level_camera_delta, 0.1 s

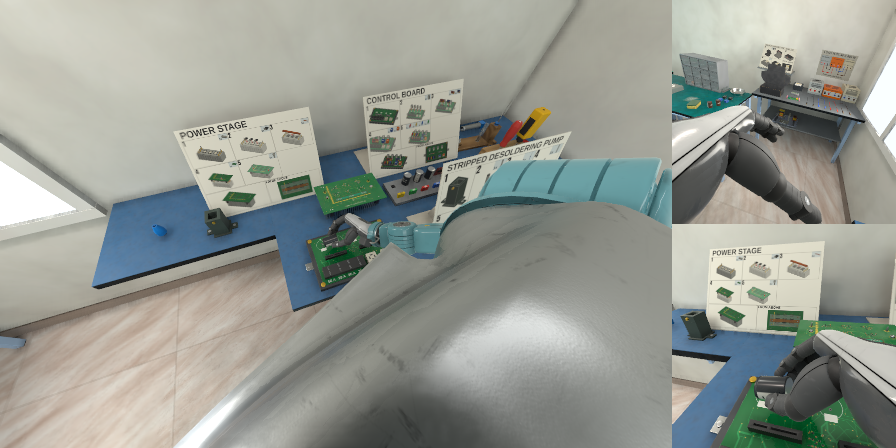R -6 587 341, -67 73 -14, -22 -2 98, 22, tips 15 28 124, 21 66 125, 4 66 125. L -478 264 0, -60 64 47, 62 0 79, 96, tips 15 12 123, 21 -106 124, 4 -106 125. Base. Head -44 56. Camera 1448, 0 83 56, 100 0 0

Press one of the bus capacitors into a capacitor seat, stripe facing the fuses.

R497497496506499482485t502525491i499484495m501491496 L500500500 B500500500
